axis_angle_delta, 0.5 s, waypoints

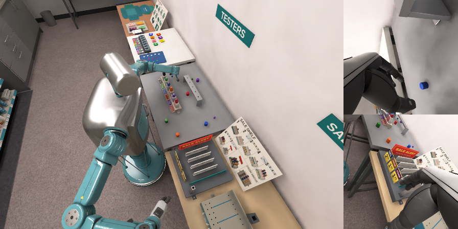R 280 -484 188, 0 0 -100, 51 86 0, 96, tips 15 -12 123, 24 105 124, 4 106 125. L 299 679 58, -54 39 -74, -60 -80 2, 27, tips 14 -18 125, 16 -77 127, 6 -43 81. Base. Camera 355 -535 1114, -4 56 -83, 100 4 -2

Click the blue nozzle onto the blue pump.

right position: 0.0 0.0 0.0; rotation: 0.76 0.07 -0.65 0.1; thumb: 0.0 0.0 0.0; index: -0.1 0.0 0.0; middle: 0.0 0.0 0.0
left position: 0.0 0.0 0.0; gripper: 9.6; thumb: 0.1 3.0 -0.2; index: 0.8 -2.9 -0.3; middle: 0.1 -6.1 4.4
base: 0.0 0.0 0.0
